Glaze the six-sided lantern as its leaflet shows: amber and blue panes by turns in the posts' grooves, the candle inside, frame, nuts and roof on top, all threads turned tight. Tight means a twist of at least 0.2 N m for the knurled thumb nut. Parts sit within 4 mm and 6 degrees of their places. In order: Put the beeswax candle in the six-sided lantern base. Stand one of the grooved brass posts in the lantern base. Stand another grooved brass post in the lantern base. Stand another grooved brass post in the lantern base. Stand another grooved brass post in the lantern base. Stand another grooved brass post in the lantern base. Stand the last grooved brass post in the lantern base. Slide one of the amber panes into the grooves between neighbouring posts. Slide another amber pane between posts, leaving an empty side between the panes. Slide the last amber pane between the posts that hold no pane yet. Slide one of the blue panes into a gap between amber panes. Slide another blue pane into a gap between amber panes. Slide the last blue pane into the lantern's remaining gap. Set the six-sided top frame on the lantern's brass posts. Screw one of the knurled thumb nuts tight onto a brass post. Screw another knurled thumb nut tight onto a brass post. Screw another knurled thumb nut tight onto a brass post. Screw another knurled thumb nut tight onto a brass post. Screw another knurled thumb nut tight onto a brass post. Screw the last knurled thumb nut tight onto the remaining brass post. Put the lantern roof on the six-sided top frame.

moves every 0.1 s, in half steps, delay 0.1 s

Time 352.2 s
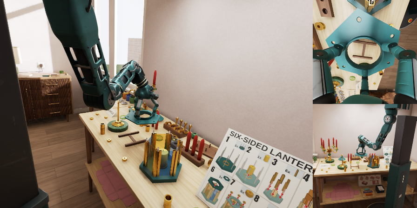C519 R495580444500600501401500488090t500443652i545526652m455526652e458542379

R572498395497510499500
R570500393
R570502396
R560510410
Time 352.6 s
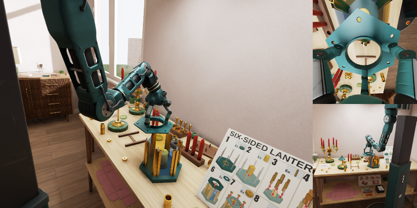C519 R510580421500600500400500495090t500443653i545526652m455526652e459545367

R544518432
R526518459
R509510484
hold
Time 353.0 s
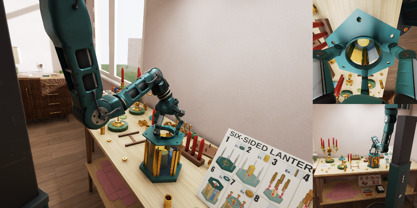C519 R519583408500600500400500495090t500443652i545526652m455526652e458546362

hold
hold
R501504502500502500500
R502510503
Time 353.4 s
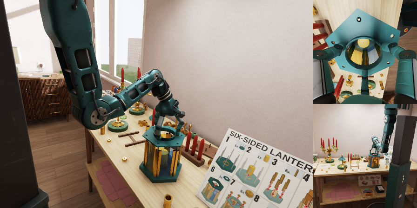C519 R519584409500600500400500495090t500443652i545526652m455526652e458546362

R503512505500502500500
R502512503
R500512500
R499512498
